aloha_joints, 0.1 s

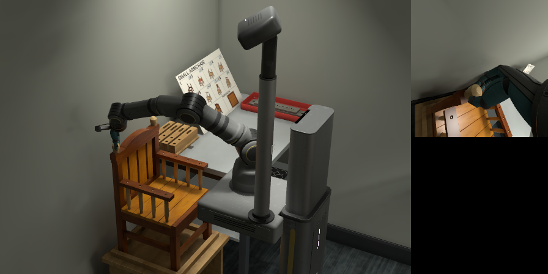R joints -41 47 -40 75 -7 49 71, 609 62 525, 1 1 -100, 62 -78 -1, 23, tips 13 21 105, 17 58 105, 3 55 105. Torso joints 569. Base. Camera -811 1866 1782, 43 -77 -47, -87 -49 0
[-0.713, 0.819, -0.694, 1.308, -0.117, 0.860, 1.237, 0.29, 0.013, 0.021, 0.105, 0.017, 0.058, 0.105, 0.003, 0.055, 0.105, 0.569, 0.000, 0.000, 0.000]

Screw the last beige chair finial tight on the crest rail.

[-0.671, 1.002, -0.743, 1.006, -0.042, 1.223, 1.519, 0.10, 0.014, 0.032, 0.102, 0.017, 0.053, 0.104, 0.003, 0.053, 0.104, 0.569, 0.000, 0.000, 0.000]
